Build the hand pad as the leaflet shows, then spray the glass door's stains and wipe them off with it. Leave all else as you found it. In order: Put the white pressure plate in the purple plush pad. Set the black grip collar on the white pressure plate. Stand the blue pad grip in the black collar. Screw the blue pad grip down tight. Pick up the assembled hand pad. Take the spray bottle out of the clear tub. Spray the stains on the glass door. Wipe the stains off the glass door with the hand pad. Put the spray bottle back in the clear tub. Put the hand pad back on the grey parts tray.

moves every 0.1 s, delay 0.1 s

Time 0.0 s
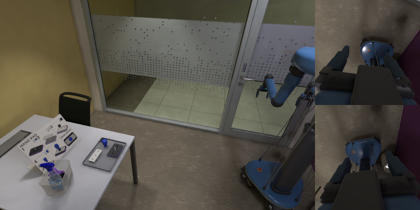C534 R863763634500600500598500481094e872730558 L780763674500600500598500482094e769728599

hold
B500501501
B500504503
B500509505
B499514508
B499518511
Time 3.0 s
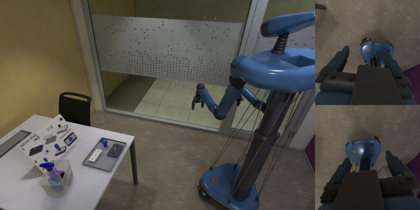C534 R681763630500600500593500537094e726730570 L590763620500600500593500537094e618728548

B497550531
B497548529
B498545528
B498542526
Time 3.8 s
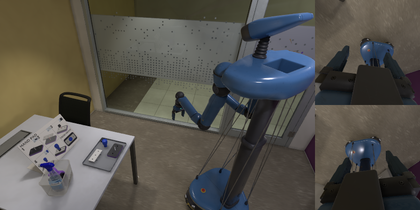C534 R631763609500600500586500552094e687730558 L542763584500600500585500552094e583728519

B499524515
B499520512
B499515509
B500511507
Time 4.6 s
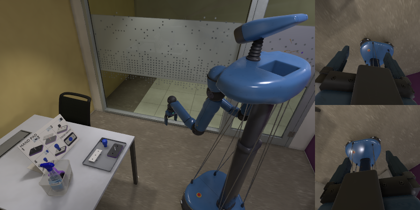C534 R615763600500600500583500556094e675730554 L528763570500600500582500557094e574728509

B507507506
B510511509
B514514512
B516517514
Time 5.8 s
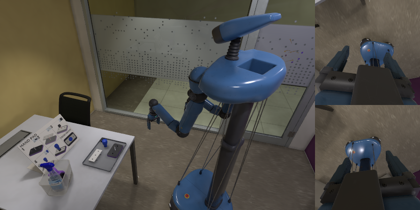C534 R566763599500600500573500568094e629730562 L485763556500600500573500569094e536728501

B534537532
B535539533
B537541534
B538542535
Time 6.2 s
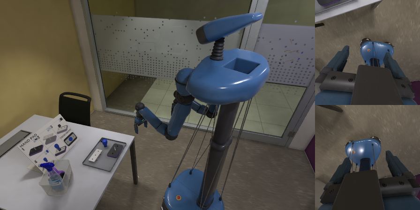C534 R535763593500600500566500575094e600730563 L458763542500600500565500576094e514728493

B538542536
B538543536
B539544536
B539544537
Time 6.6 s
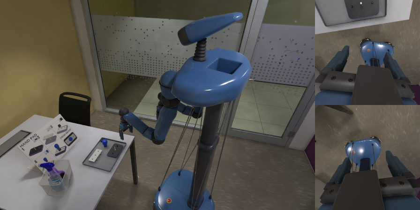C534 R504763585500600500558500581094e577730562 L433763527500600500558500582094e497728485

B540544537
B539543536
B539543536
B538542536
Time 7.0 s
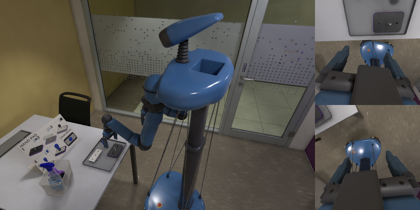C534 R466763570500600500547500588094e537730555 L403763503500600500547500588094e469728468

B538542535
B537541534
B535539533
B534537532
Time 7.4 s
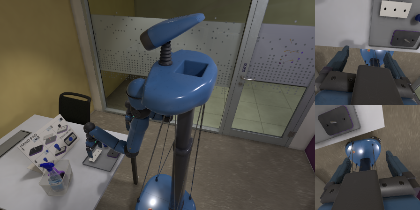C534 R436763553500600500537500593094e508730546 L380763480500600500537500593094e450728453

B533536531
B531534529
B529532527
B527530525
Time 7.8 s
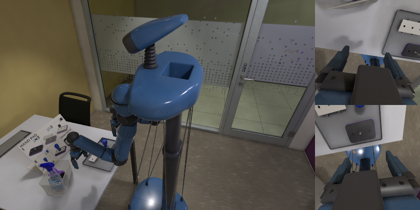C534 R414763538500600500530500596094e490730539 L364763461500600500529500596094e438728441

B525527523
B523525521
B521522519
B518519516
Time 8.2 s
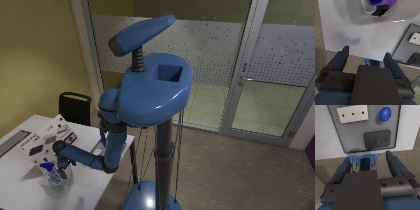C534 R394763522500600500522500598094e468730528 L351763441500600500522500598094e425728426

B516516514
B513514512
B510511510
B507508507
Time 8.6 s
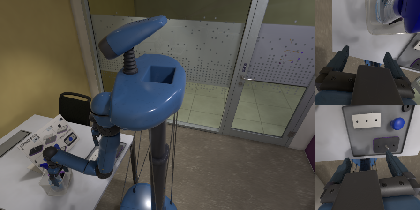C534 R385763514500600500518500598094e460730524 L345763431500600500518500598094e420728421

B505505504
hold
hold
hold
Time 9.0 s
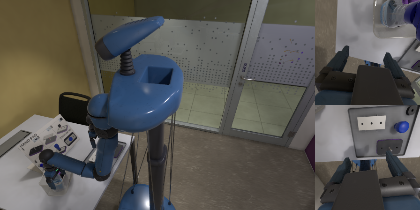C534 R382763511500600500517500599094e457730522 L342763427500600500517500599094e418728418

R499504502500495500482 L493498497501504504500
R496510502500490500500 L482497493502509508500
R493515502500485500500 L472496490504513512500
R492519504500480500500 L465494489505517516500
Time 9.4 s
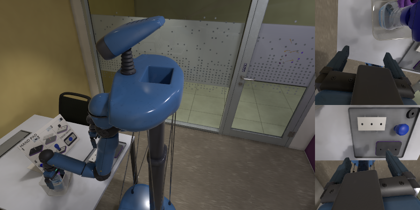C534 R381766512500600500506500600093e457730522 L338762426492600503526499597094e418728417

R491523505500477500500 L464491492507519518500
R491525506500475500500 L466487497508520518500
R491525506500474500500 L469483501510521518500
R490525506500474501500 L474480505512521518500
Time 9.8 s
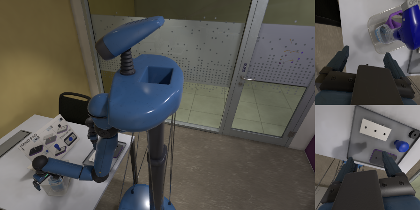C534 R377775514500600500475500597076e456730522 L324758423472595517550499587094e416727415

R490525506500474501500 L481477507513521517500
R490525506501474500500 L487475509514521515500
R490524506501474500500 L493472510515521513500
R490524506500474501500 L499470511517521512500
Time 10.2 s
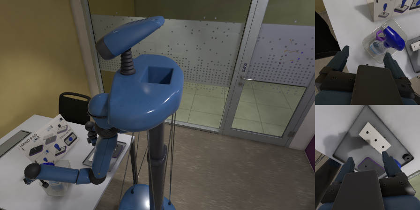C534 R372788517501600500436500576076e451730521 L314747427460577550578499563094e412726410

R490525505500474501500 L507468510518521511500
R491524505500475500500 L513467507518520510500
R492520505500478500500 L515468504517519508500
R494517504500481500500 L515471502515516505500
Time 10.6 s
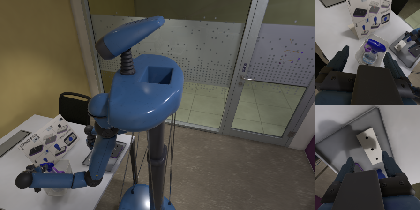C534 R368799519500600500411500546076e447730521 L318733431470554579593500536094e408724406

R495512503500487501500 L513479501511511503500
R497508502500492501500 L509487500507507502500
R499504501500496500500 L505494500503504501500
hold
